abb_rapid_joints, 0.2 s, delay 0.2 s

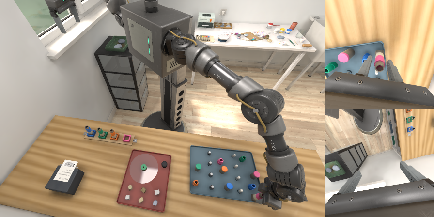R joints 158 25 -121 116 -74 54 -139, 390 -228 1351, 1 -9 -100, 79 61 -5, 110. L joints 72 89 -145 47 -23 40 8, 116 866 868, 0 0 -100, 93 38 0, 43. Torso joints 825. Base. Camera 522 675 1646, -39 -50 -78, -78 63 -2
T_ROB_R: MoveAbsJ [158.5,25.2,-121.4,116.2,-73.8,54.1,-138.5], vmax, fine, tool0;
T_ROB_R: g_MoveTo 110.0;
T_ROB_L: MoveAbsJ [71.6,89.4,-144.6,47.3,-22.6,40.3,7.7], vmax, fine, tool0;
T_ROB_L: g_MoveTo 42.6;
Set_torso [824.5];
Set_base [0.0,0.0,0.0];

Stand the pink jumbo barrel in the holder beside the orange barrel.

T_ROB_L: MoveAbsJ [71.6,89.3,-144.6,47.2,-22.7,40.5,7.6], vmax, fine, tool0;
T_ROB_L: g_MoveTo 0.1;
Set_base [0.1,0.0,0.0];
